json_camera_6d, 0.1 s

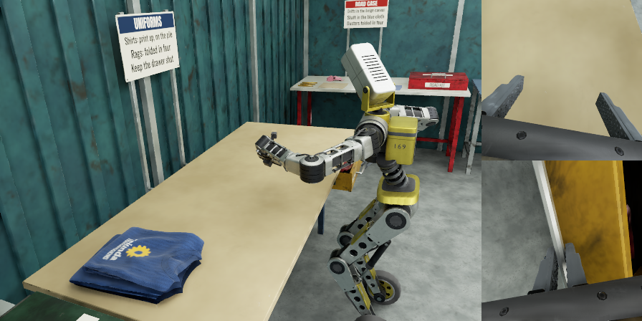R 735 31 2298, -61 69 38, -73 -68 6, 12. L 164 18 1764, 32 41 86, 82 34 -47, 100. Base. Camera 1620, -5 -93 -37
{"right": {"position": [0.735, 0.031, 2.298], "rotation": [-0.300, 0.245, -0.922, -0.730, -0.681, 0.056], "gripper": 0.012}, "left": {"position": [0.164, 0.018, 1.764], "rotation": [0.481, -0.848, 0.222, 0.816, 0.340, -0.467], "gripper": 0.100}, "base": [0.000, 0.000, 0.000]}

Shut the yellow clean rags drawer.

{"right": {"position": [0.716, 0.028, 2.304], "rotation": [-0.285, 0.253, -0.925, -0.701, -0.713, 0.021], "gripper": 0.009}, "left": {"position": [0.163, 0.019, 1.764], "rotation": [0.480, -0.849, 0.222, 0.816, 0.340, -0.468], "gripper": 0.100}, "base": [0.000, 0.000, 0.000]}
